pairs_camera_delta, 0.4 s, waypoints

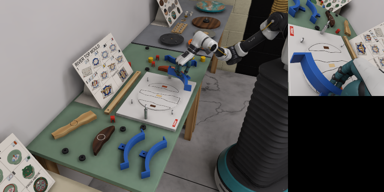R 223 -125 1510, -1 80 60, -91 24 -34, 11, tips 15 33 124, 24 59 125, 6 59 125, -10 42 56, -22 42 51. Base. Camera 970, -1 -79 -61

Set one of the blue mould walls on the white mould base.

position x=+2 y=+28 z=+18 rotation rx=+0.2 ry=+2.0 rz=+2.0 grip=-11 thumb thumb_x=+2 thumb_y=+21 thumb_z=-8 index index_x=-2 index_y=-11 index_z=-4 middle middle_x=-1 middle_y=-10 middle_z=-5 ring ring_x=+0 ring_y=+0 ring_z=+1 little little_x=+0 little_y=+0 little_z=+0 | base forward=+0 left=+0 turn_left=+0.0
